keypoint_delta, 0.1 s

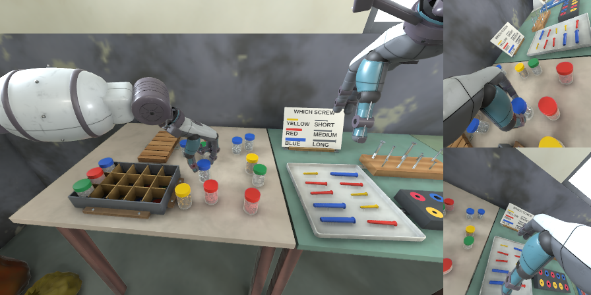R 269 150 341, 0 100 0, 32 0 95, 119, tips 21 -14 152, 30 130 154, 6 130 155. L -58 355 449, 0 100 -1, -77 -1 -64, 23, tips 21 -26 153, 23 -85 154, 9 -54 87. Camera 455, 0 55 84, 100 0 0

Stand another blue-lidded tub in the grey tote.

R499500499500499501500499501t500500500 L463474491512500509488500490t502480496i503519495m500500496
